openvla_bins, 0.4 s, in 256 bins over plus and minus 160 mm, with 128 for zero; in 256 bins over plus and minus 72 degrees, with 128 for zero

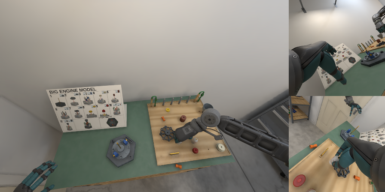R 198 251 604, 0 62 79, -96 23 -18, 9, tips 15 28 124, 15 62 125, 7 44 67, -10 40 59. L -390 344 456, 34 -13 93, -27 93 23, 96, tips 15 12 123, 21 -106 124, 4 -106 125, -13 -107 122. Base. Camera 720, 0 -62 -78

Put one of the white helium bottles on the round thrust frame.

57 112 107 128 128 128 0 128 128 128 128 128 128 128 129 125 128 129 126 128 128 128 128 128 128 255 128 128 128 128 128 128 128 128 128 128 128 128 128 128 128
